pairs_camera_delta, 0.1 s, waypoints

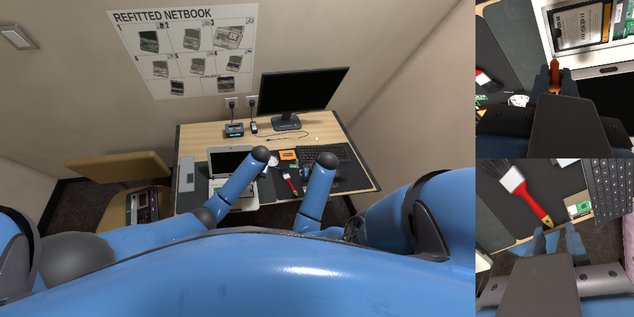R 336 125 803, -1 50 87, 99 9 -5, 32. L 85 96 814, -1 49 87, -95 -27 14, 20. Base. Head -5 60. Camera 1614, 0 -50 -87

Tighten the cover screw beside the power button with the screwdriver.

R: position x=+0 y=+0 z=+0 rotation rx=+0.3 ry=+0.4 rz=+0.7 | L: position x=+0 y=-3 z=-6 rotation rx=-0.4 ry=+2.4 rz=+3.4 grip=-20 | base forward=+0 left=+0 turn_left=+0.0 | head pan=-0.6 tilt=+0.0
